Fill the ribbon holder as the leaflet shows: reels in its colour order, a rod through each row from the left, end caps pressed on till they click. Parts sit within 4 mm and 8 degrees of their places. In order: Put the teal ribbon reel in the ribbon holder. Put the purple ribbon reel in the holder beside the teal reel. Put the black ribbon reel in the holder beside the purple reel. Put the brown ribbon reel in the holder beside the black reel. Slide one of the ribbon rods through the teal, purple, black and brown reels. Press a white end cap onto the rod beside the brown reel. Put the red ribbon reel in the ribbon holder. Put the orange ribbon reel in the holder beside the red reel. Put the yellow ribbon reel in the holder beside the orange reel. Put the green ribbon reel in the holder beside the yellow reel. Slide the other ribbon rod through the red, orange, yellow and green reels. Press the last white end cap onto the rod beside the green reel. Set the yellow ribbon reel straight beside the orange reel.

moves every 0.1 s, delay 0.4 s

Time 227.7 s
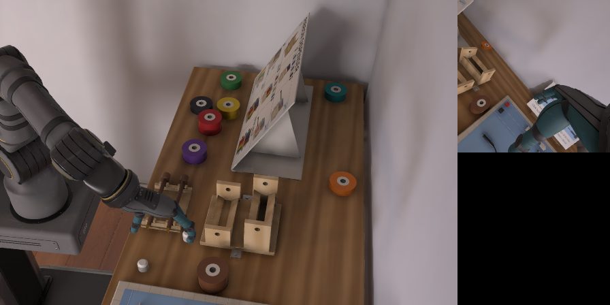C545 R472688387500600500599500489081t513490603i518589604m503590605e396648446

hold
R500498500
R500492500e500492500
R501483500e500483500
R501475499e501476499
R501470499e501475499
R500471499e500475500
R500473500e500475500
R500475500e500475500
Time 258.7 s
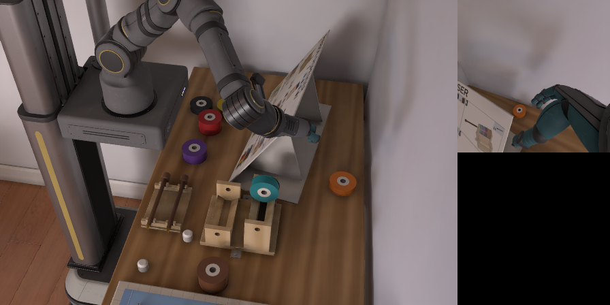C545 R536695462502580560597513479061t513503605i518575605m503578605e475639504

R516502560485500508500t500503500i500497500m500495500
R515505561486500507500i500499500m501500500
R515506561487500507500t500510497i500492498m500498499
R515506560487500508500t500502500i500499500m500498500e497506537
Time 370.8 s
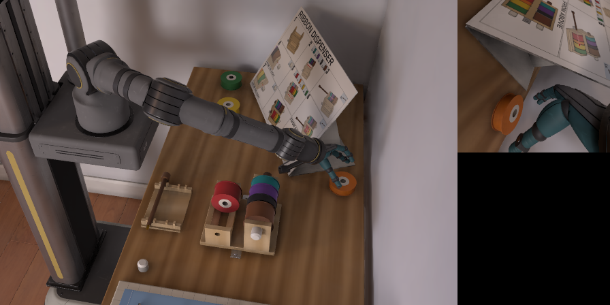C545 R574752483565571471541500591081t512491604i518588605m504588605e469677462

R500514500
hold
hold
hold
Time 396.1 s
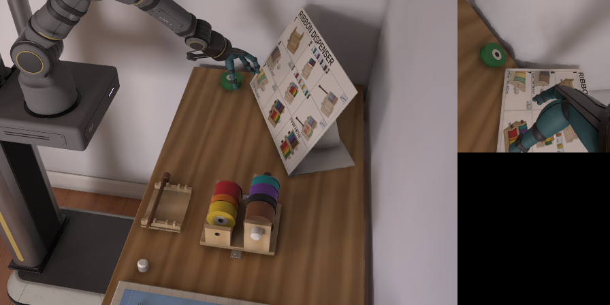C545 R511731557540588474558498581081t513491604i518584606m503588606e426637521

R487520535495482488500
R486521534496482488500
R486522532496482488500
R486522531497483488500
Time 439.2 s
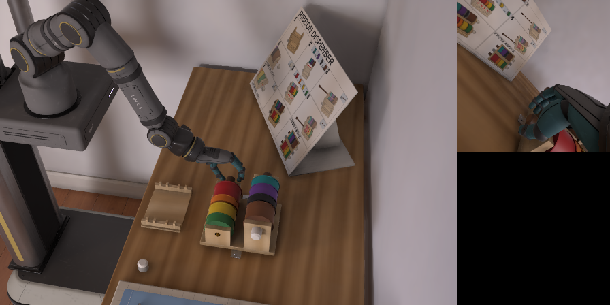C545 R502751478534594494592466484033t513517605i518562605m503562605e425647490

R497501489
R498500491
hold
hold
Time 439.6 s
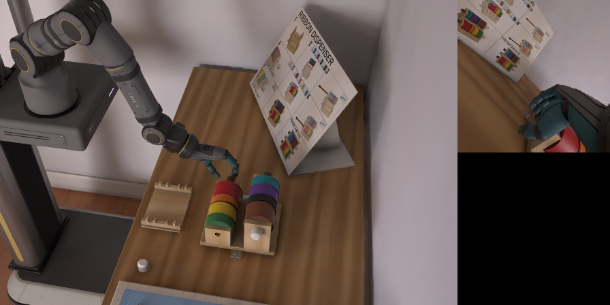C545 R497752481534594494593466484033t513517605i518562605m503562605e425646491

hold
R495486502501501500500t500498500i500502500m500502500
R490474503501502501500
R480474489502506503500i500501500
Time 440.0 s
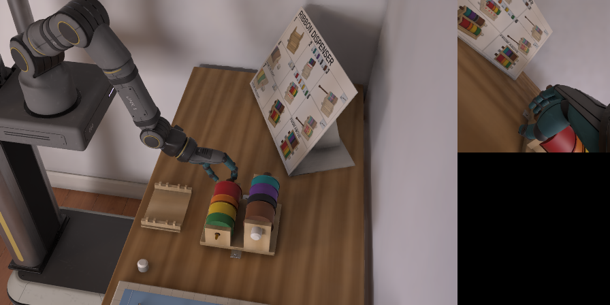C545 R497752479534594494593466485033t513517605i518562605m504562605e424646490

R471485470503511505500
R466497454504515506500
R465503449504516507500
R465506447504517508500
R465507446504517508500
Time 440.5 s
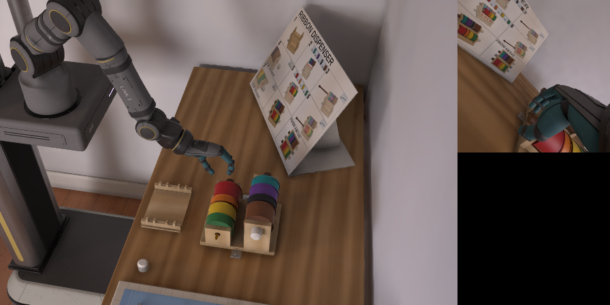C545 R493746478533594494593467482036t512515605i518564605m504564605e420640492

R466507446504517508500
R465507446504517508500
R465507446504517508500
R465507447504517507500
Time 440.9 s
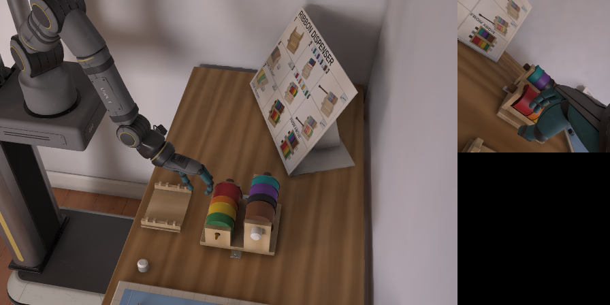C545 R480746461523597494589476462036t512515605i518564605m504564605e413638489

R466507447504517507500
R467506448504516507500
R472505456504514507500
R478504467503511505500
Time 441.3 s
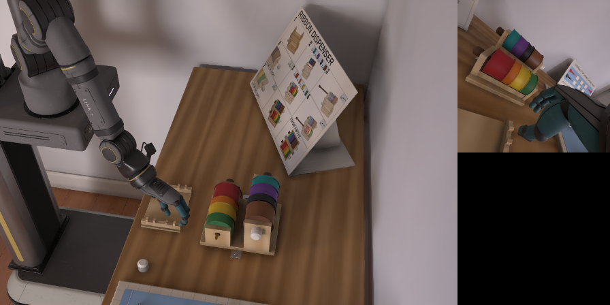C545 R467749441512599495581487442036t512515605i518564605m504564605e409639484

R488502481501506503500
hold
R499500498
hold
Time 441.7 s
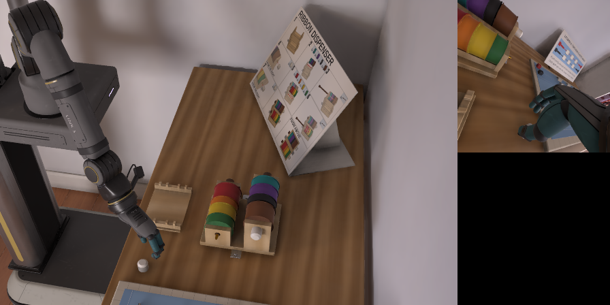C545 R454751422503600499568498427036t512515605i518564605m504564605e404643477

hold
R501509502
R501519503
R501524503
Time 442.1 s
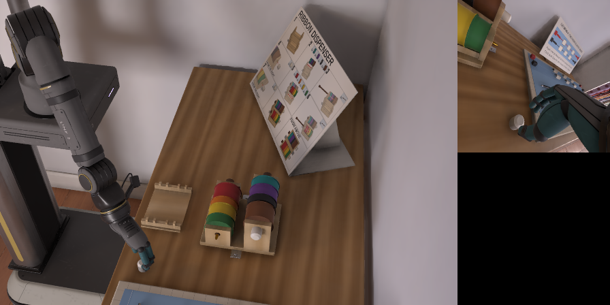C545 R451752417500600500564500423036t512515605i518564605m504564605e403644475

R500521501
R500513500
hold
hold
hold
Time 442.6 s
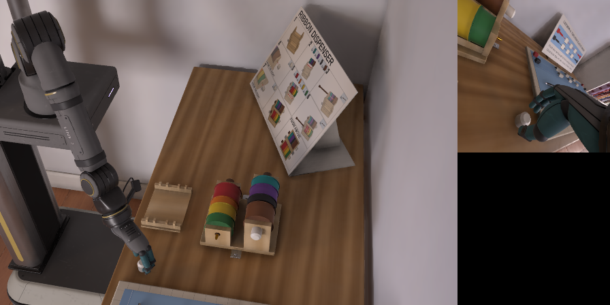C545 R451757418500600500564500423036t512515605i518564605m504564605e406647474

Rt500504500i500498500m500497500
Rt500506500i500492500m500491500
Rt500506500i500490500m500489500
Rt500505500i500495500m500495500
Rt500505500i500496500m500496500
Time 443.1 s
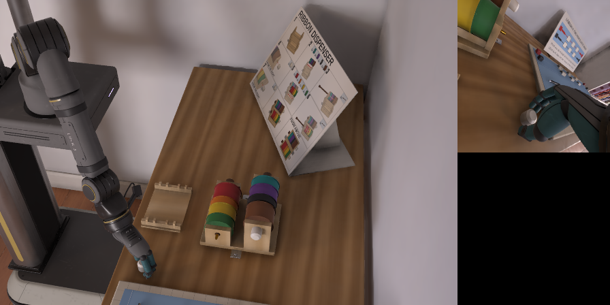C545 R451761418500600500564500423036t512515605i518563605m504564605e408649473

Rt500501500i500499500m500499500
Rt501516495i499489497m500494498
Rt503530487i499480492m500489495
R500498500t504533484i499479490m500488494
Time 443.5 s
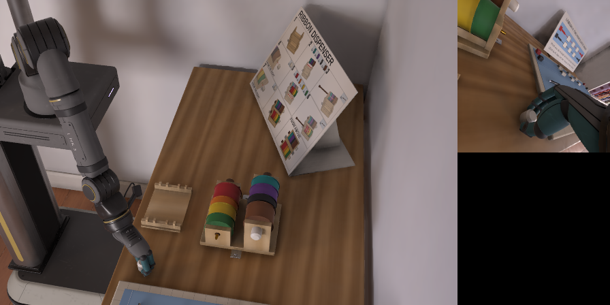C545 R451761418500600500564500423021t513521605i518555605m504555606e408649473

R499486502502500500500t504528488i499481492m500489495
R496473505505500500500m501488495
R492466511511501499500t503524490i501482493m501489496
R487469514516502498500t502521492i500485495m501492497
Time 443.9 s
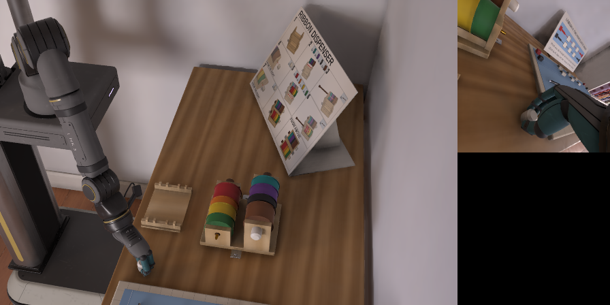C545 R451761418500600500564500423016t512525604i518553605m503553605e408649473

R487475514520502498500t501517494i500488496m501493498
R490480510521501498500t500514496i499490497m501494498
R495486506522501498500t500511497i500492498m501495498
R497491503522502497500t500509497i499493498m500496498
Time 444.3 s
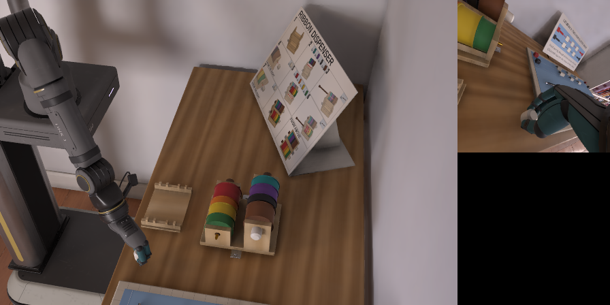C545 R449752421501600509563507423015t513525604i518553605m503552605e400644473

R498495502522502497500t500508498i499494499
R496496502522502497500
R495496503522501498500t501513496i500491497m501495498
R494495503521501498500t502517495i500490496m501494498
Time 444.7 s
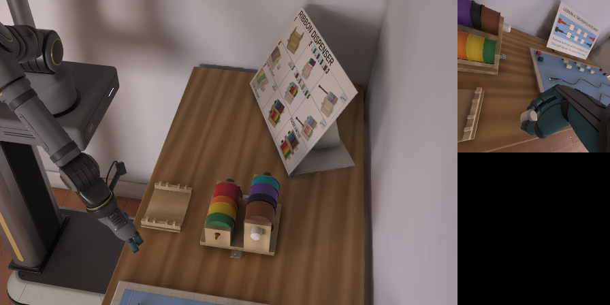C545 R446745425503594534562525426017t512524604i518553605m504553605e381646469

R494496503517501498500t502516495
R495497503513501499500t502517495
R497499502508501499500t502519494i499489496m500493497
Rt503520493
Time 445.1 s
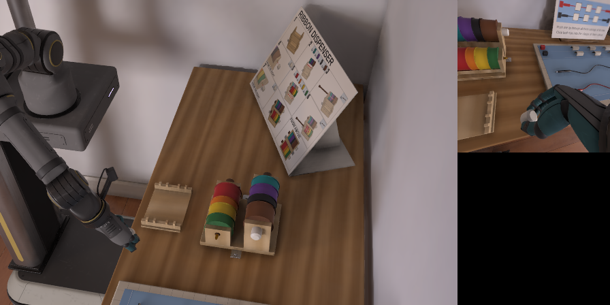C545 R444743427507581559561543434017t512523604i518552605m503553605e375655464

Ri499488496
R501500501
hold
Rt502518494 B501500500
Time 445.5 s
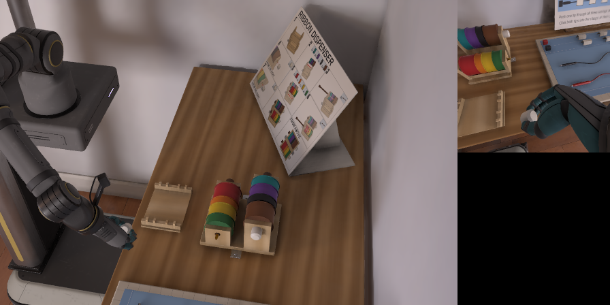C545 R442742428509571570561551440016t512524604i518552605m504553605e374660462

B507499500
Rt502516495i498489496 B518497500
Rt502515496i498490497m500494498 B532495500
Rt502514496 B544493500
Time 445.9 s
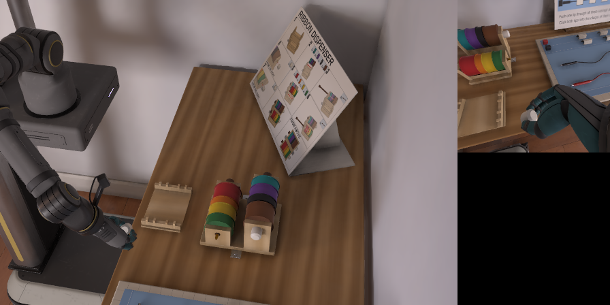C545 R442742428509570570562551440016t512524604i519553605m503553605e374660462

Ri500491497 B553492500
Rt502514496m501495498 B560490500
Rt502513496i500492497 B564490500
Rt502512497 B564490500
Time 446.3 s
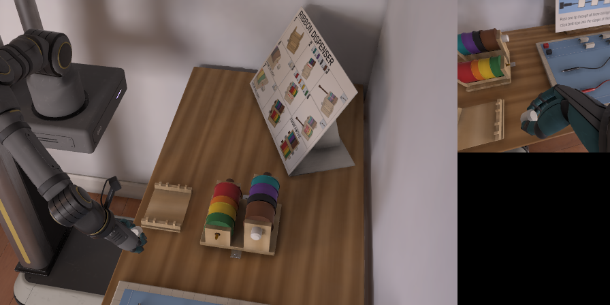C545 R451742425509571570562551440017t512524604i517553605m503553605e380660459

Rt501513496 B561490500
Rt501516495i499490497m500494498 B556491500
Rt502518494i499489496 B548492500
Rt502519494i499488496m500493497 B536494500
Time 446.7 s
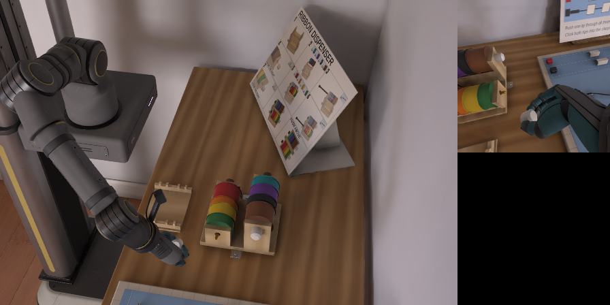C545 R475742417509571570561551440017t513524604i518553605m504552605e403660451

Rt502518494 B523496500
B510499500
Ri499489496
hold
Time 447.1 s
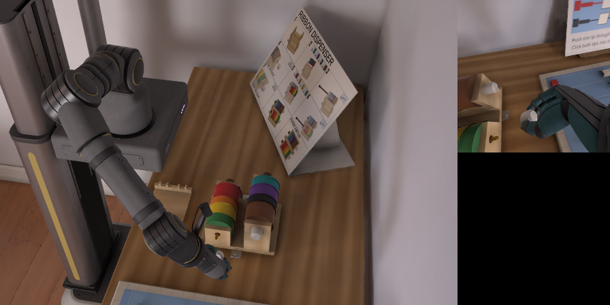C545 R497742409509571570561552440016t513524604i518553605m503553605e425660444

hold
Rt502517495
hold
hold
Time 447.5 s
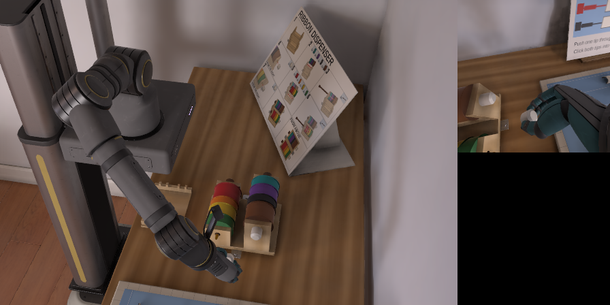C545 R500742408509571570561551440016t513524604i518553605m503552605e431660442

R498501502505500500500t502516496i499490497m501494498
R496503505511501499500t502515496
R495505507516501499500i499491497m501495498
R494506508519502498500t501513496
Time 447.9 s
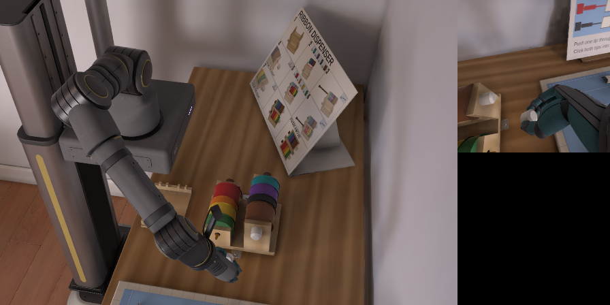C545 R500742408509571570561551440016t513524604i518552605m503552605e431660442

R493506508520501498500t501512497i499492498
R492506509521502498500t501511497i500493498m500496498
R492506509521501499500t501511497
R493507509521502499500t501510497m500496499
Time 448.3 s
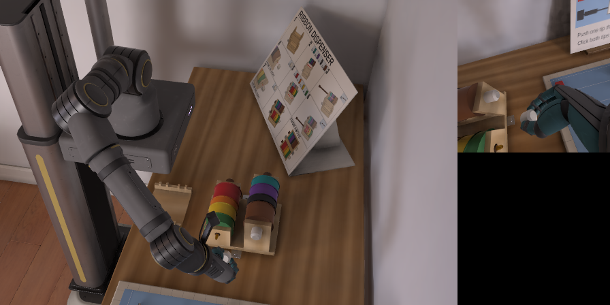C545 R499743410511560579561559447017t513523605i518553605m504552605e431664440

R493507509520501498500
R493507510520502498500t501512497
R493507510520501498500t501514496i499492497m500495498
R493508510520501499500t501515496i499491497
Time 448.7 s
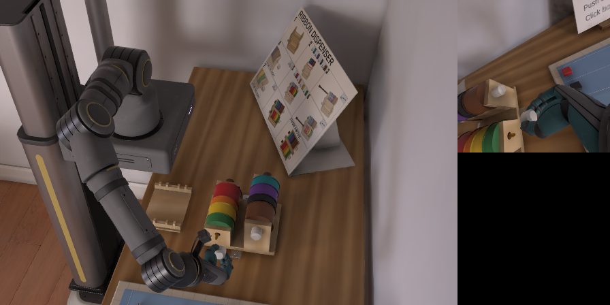C545 R496744414513537592562569463017t513523605i518553605m504553605e431673438

R495514510515501499500t501514496
R498518509510501500500t502515496
R500515507m501494498
hold
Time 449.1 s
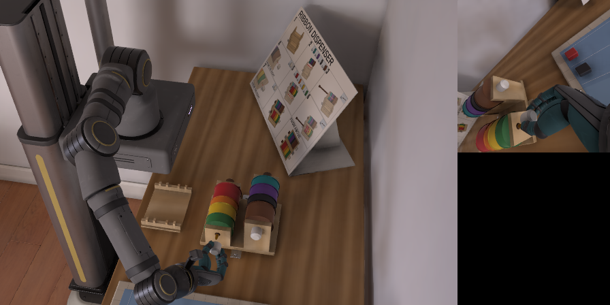C545 R493746418516512598563575481017t512523604i518552605m503552605e433683436

hold
hold
R502500504498500500500t501513497m500495498
R503500509496501500500i499492498
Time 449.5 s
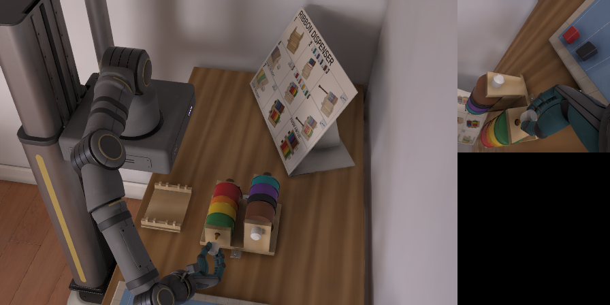C545 R492751421517499599563577489017t512523604i518552605m504552605e435691436

R503500512496501500500t501512497e486487501
R502499510t501511497i499493498m500496498e488493501
R501499507t501509498i500494498e493496501
R501499504t501507498i500496498m500497498
R502500503t501506499m500498499
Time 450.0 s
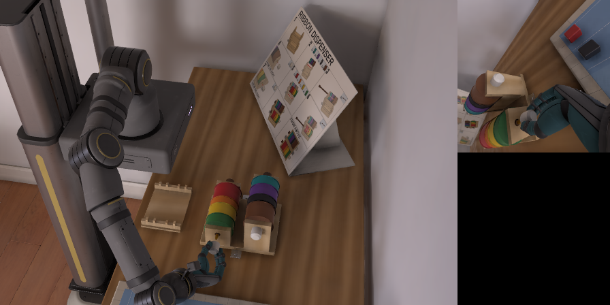C545 R492751422517502598563576488017t512523605i518552605m504552606e433690436

Rt501507498m501497499
R501500501t501512497i499493498m501496499
R499500501t501519494i499489497m501494498
R500500501t502522492i499486495m500492497
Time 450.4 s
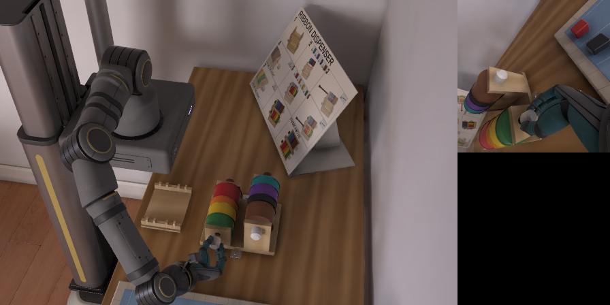C545 R493751425518504598563576486017t513523605i518553605m503552605e430687437

Rt502521493
Rt502519494i499488496
R500500501t502518494m500493497
R501500501t502516495i500490496
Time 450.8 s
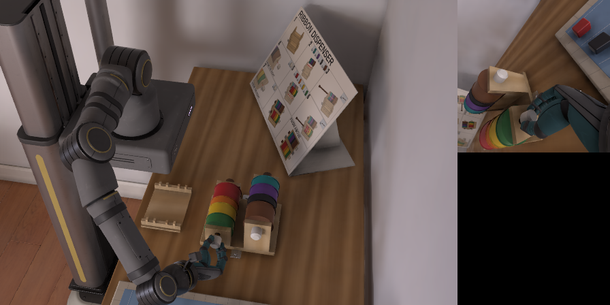C545 R493751425518503598563576486017t513523604i518553605m504553605e430687437

Rt501514496i500491497m501495498
Rt501512496i500492497
R500499501t501512497i499492498
hold
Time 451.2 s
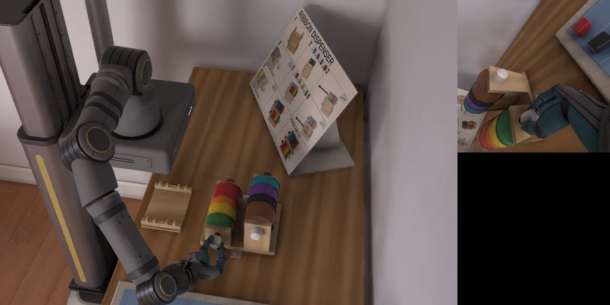C545 R493751426518503598563576486016t512524604i517552605m503552605e430687437

R501499502t502517495i499490497m500494498
hold
R501500503t502516496
R501500503t502514496i500491497m500495498
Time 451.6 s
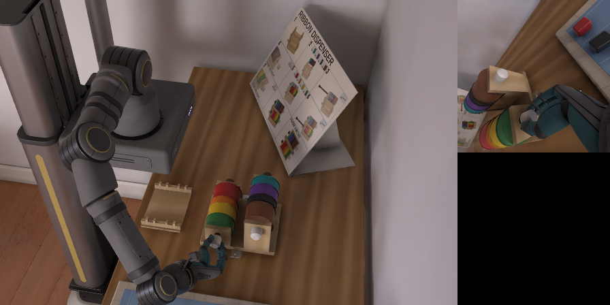C545 R493752426518504598563576486017t512523604i518552605m504552605e430687437

R501500503t501513496i500492497
R501500502t501512497i499493498
Rt501510497m501496498
Rt501511497
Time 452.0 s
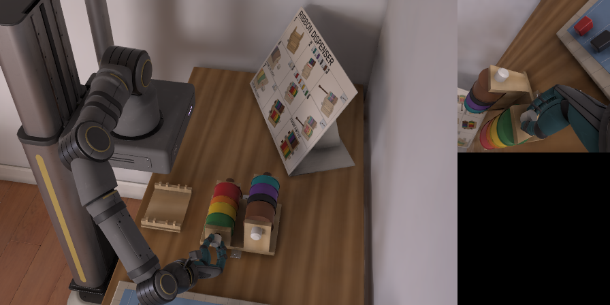C545 R493751426518504598563576486017t512523604i517552605m503552605e429686437

hold
Rt501513496i500492497m500495498
R500499499t502516496i500490497
R498496490499499500500m500494498
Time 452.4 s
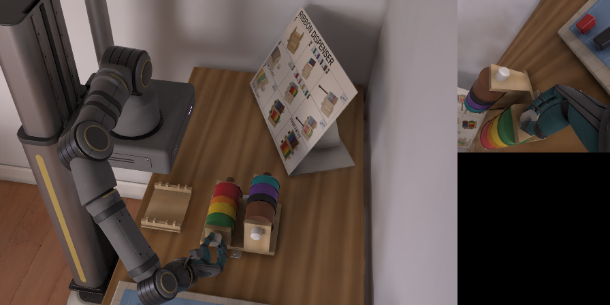C545 R493751427518504598563576486017t512523604i517553605m503552605e429686437

R495490483497498500500t502517495i499489496
R492472485493494500500t501516495
R489454494488489500500t501513496i499491497
R487442502484486500500t501512497i500492497m500495498e488447508
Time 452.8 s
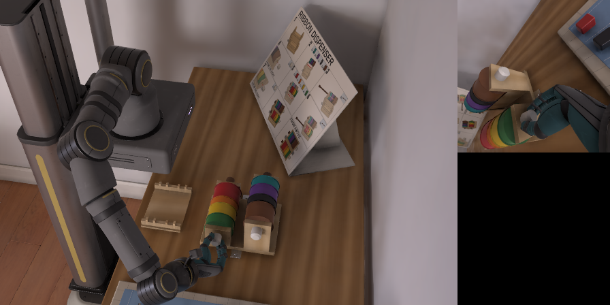C545 R493751427518504598563576486017t512523604i518552605m503552605e429686437

R488442507483485500500t501511497i500493498
R492450515483485500500m501496498
R498461524484485500500t501511497
R504475536484485500500
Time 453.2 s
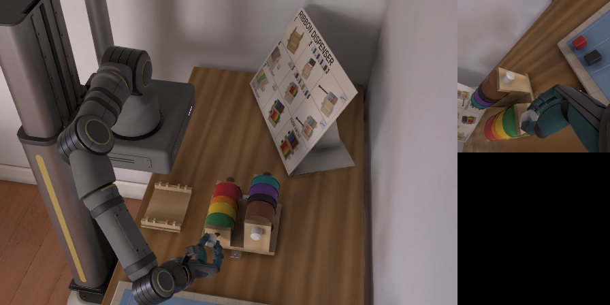C545 R490743422511512599564575484017t512523604i517552605m503552605e429680437

R510486546484485500500e496460523
R514496554483484500500t501514496i499492497m500495498
R516501558483485500500i499491497
R517503559483485500500t502515496
